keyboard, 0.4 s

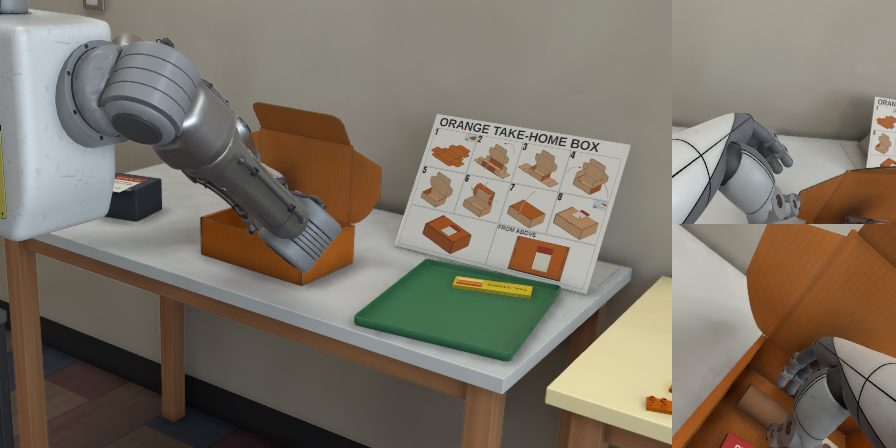R -131 572 1766, 3 100 4, 58 -5 81, 45, tips 14 20 134, 25 81 136, 6 81 135, -11 82 131. L -228 396 1897, 63 71 -31, -41 -3 -91, 33, tips 15 -26 134, 25 -75 135, 7 -76 135, -11 -77 132. Base. Camera 1394, 1 31 95, 100 -4 0

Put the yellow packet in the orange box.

R> d13 r49 s22 k2 q1 j2 z13 thumb 0 -4 0 index 0 4 0 middle 0 4 0 ring 0 4 0 L> x1
